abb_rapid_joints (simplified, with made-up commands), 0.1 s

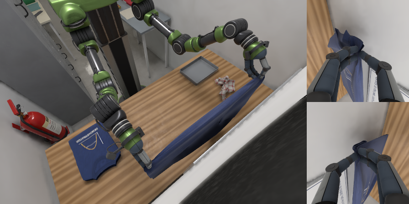R joints 11 66 68 18 -58 162, 898 -331 523, 61 -1 -79, -78 -13 -61, 0, tips 0 -7 145, 12 9 146, -12 10 146. L joints 7 67 68 15 -58 164, 905 285 523, 61 -1 -79, 78 -15 61, 0, tips 0 10 145, 12 -7 147, -12 -7 146. Torso joints 620. Base. Camera 996 -322 1049, -46 26 -85, 60 80 -8
T_ROB_R: MoveAbsJ [10.7,66.4,68.1,17.6,-58.2,162.0], v10, fine, tool0;
T_ROB_R: g_MoveTo 0.0;
T_ROB_R: Set_thumb [0.0,-7.2,145.0];
T_ROB_R: Set_index [11.5,8.8,145.8];
T_ROB_R: Set_middle [-11.5,10.3,145.9];
T_ROB_L: MoveAbsJ [7.0,66.5,67.8,14.9,-57.6,164.1], v10, fine, tool0;
T_ROB_L: g_MoveTo 0.3;
T_ROB_L: Set_thumb [0.0,10.4,145.3];
T_ROB_L: Set_index [11.5,-7.4,146.5];
T_ROB_L: Set_middle [-11.5,-6.6,146.0];
Set_torso [620.2];
Set_base [0.0,0.0,0.0];

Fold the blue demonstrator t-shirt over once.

T_ROB_R: MoveAbsJ [11.1,61.5,75.5,17.6,-60.7,162.6], v300, fine, tool0;
T_ROB_R: Set_thumb [0.0,21.7,126.8];
T_ROB_R: Set_index [11.5,-12.9,134.1];
T_ROB_R: Set_middle [-11.5,-12.7,134.6];
T_ROB_L: MoveAbsJ [7.4,61.6,75.2,14.9,-60.1,164.6], v300, fine, tool0;
T_ROB_L: g_MoveTo 0.0;
T_ROB_L: Set_thumb [0.0,-19.4,127.4];
T_ROB_L: Set_index [11.5,16.6,133.9];
T_ROB_L: Set_middle [-11.5,14.9,134.7];
Set_base [0.0,-0.1,0.0];
